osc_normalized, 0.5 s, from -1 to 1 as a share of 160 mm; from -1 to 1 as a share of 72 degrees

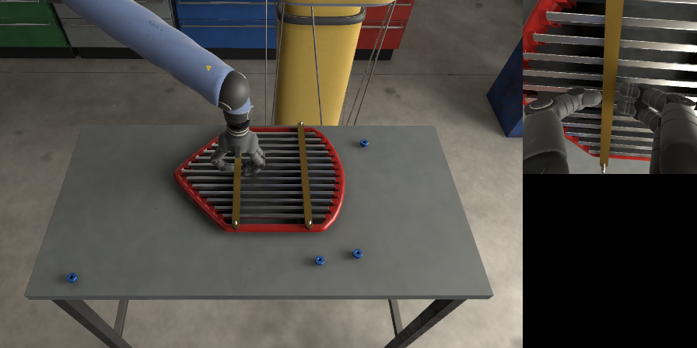R 535 -295 894, -1 -3 -100, -1 100 -3, 24, tips 0 -24 158, 15 23 160, -15 22 160. Base. Camera 1266 -232 1881, -59 1 -81, -1 100 1

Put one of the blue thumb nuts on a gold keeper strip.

[-0.001, -0.001, 0.076, 0.000, 0.000, 0.000, 0.69, 0.000, 0.000, 0.000, 0.000, 0.000, 0.000, 0.000, 0.000, 0.000, 0.000, 0.000, 0.000]
